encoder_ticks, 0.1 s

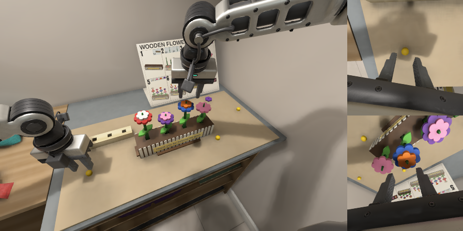R joints 122 35 -117 109 -85 73 83, 468 -148 1029, 30 -7 -95, 23 97 0, 44. L joints 98 54 -114 120 86 -72 60, 371 212 885, 0 0 -100, -9 -100 0, 34. Torso joints 409. Base. Head -13 44. Camera 120 -18 1287, 70 -16 -69, -22 -98 0
3439,2448,716,3286,1079,2875,2990,44,3167,2661,748,3409,3022,1224,2730,34,409,0,0,2048,1904,2548

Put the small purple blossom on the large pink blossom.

3422,2472,682,3233,1051,2842,2922,51,3167,2661,748,3409,3023,1223,2730,34,409,0,0,2048,1903,2548
